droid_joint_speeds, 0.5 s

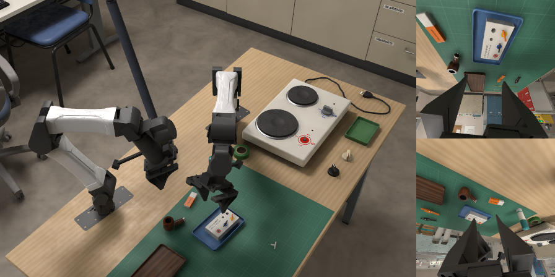R joints 44 -30 122 63 92 -7, 211 -170 143, 33 27 -91, -76 65 -8, 42. L joints 49 38 55 60 75 -37, 378 -100 119, 8 -50 -86, 100 3 8, 72. Camera 966 -694 1212, -51 50 -70, 71 71 -2

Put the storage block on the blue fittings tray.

[0.00, 0.00, 0.00, 0.00, 0.00, 0.00, 0.45, 0.00, 0.00, 0.02, -0.02, 0.00, 0.00, 0.04]
